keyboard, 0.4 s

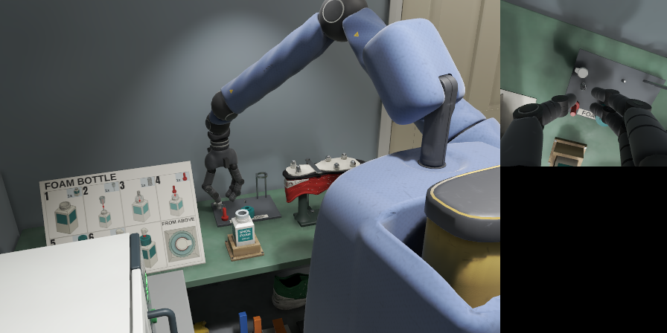R -121 703 1332, 0 100 0, 89 0 47, 24, tips 0 -24 176, 15 22 178, -15 22 178. Base. Camera 780, -2 41 91, 100 5 0

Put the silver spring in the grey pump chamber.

> a3 f30 w2 e4
